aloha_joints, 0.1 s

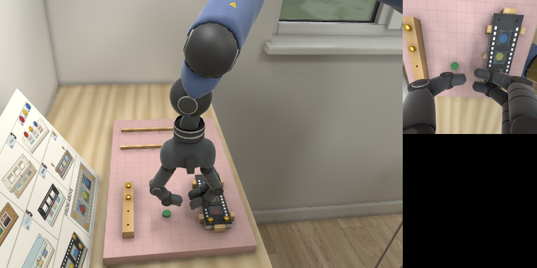R joints 114 11 -121 100 -60 19 -16, 743 51 931, 0 0 -100, -97 -24 0, 13, tips 0 -19 159, 15 17 160, -15 16 160. Torso joints 661. Camera 691 642 1502, 4 -84 -55, -99 -9 6
[1.989, 0.192, -2.116, 1.744, -1.051, 0.326, -0.284, 0.08, 0.000, -0.019, 0.159, 0.015, 0.017, 0.160, -0.015, 0.016, 0.160, 0.661]

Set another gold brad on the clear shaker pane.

[1.975, 0.169, -2.145, 1.613, -1.052, 0.366, -0.381, 0.08, 0.000, -0.019, 0.158, 0.015, 0.017, 0.160, -0.015, 0.016, 0.159, 0.661]
